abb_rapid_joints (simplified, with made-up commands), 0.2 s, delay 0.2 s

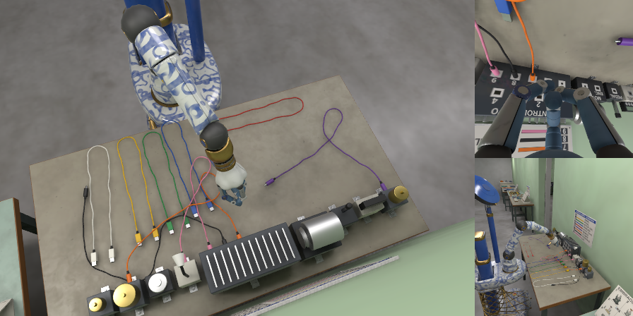R joints 25 20 38 106 -20 26 -54, 611 87 103, 53 14 -83, 14 96 25, 9, tips 0 -7 146, -9 -3 129, 18 -11 95. Torso joints 401. Base. Camera 866 -42 1086, -37 16 -92, 34 94 2
MoveAbsJ [24.6,19.5,38.3,106.2,-20.2,25.8,-53.6], v10, fine, tool0;
g_MoveTo 9.0;
Set_thumb [0.0,-6.9,145.9];
Set_index [-9.5,-3.3,129.1];
Set_middle [17.6,-10.6,95.2];
Set_torso [401.4];
Set_base [0.0,0.0,0.0];

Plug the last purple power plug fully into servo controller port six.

MoveAbsJ [19.5,20.4,31.2,116.9,-25.1,13.4,-47.7], v300, fine, tool0;
g_MoveTo 8.9;
Set_thumb [0.0,-6.8,145.9];
Set_index [-9.1,-3.6,129.3];
Set_middle [17.7,-10.7,95.0];
